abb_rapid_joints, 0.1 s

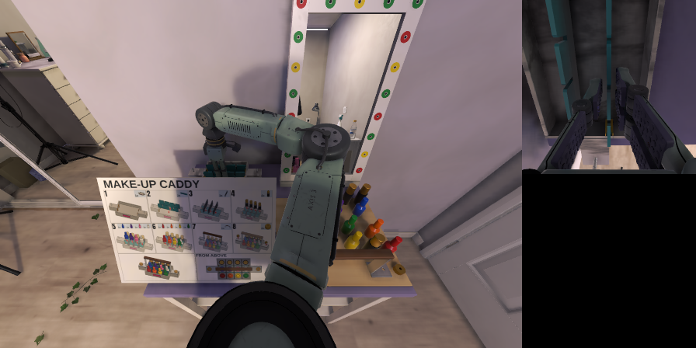R joints 29 104 -94 90 104 -86 -29, 756 163 61, 0 1 -100, -100 1 0, 15. Torso joints 601. Base. Camera 238 0 554, 72 0 -70, 1 -100 0
MoveAbsJ [28.6,103.6,-93.7,90.2,103.8,-86.0,-28.6], vmax, fine, tool0;
g_MoveTo 15.0;
Set_torso [600.5];
Set_base [0.0,0.0,0.0];

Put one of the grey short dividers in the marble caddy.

MoveAbsJ [28.5,103.8,-93.3,90.0,104.0,-86.3,-28.6], vmax, fine, tool0;
Set_base [-0.1,0.1,0.0];
